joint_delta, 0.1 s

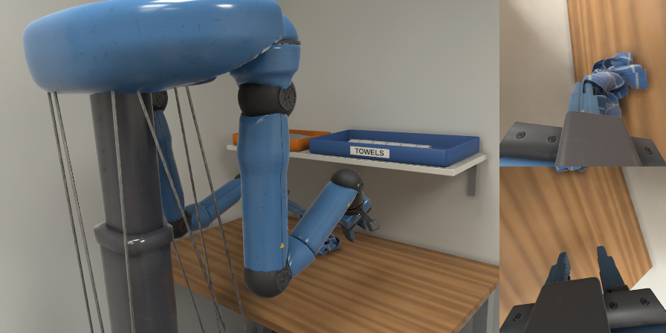R joints 2 -10 131 15 -86 -78, 473 -173 174, 57 24 -78, 82 -25 52, 43. L joints 5 3 101 46 -64 -138, 590 113 149, 63 -60 -50, -43 27 -86, 2. Torso joints 674. Camera -565 -805 623, 69 69 -20, 70 -71 -5

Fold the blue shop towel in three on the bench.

L505472584519455505498
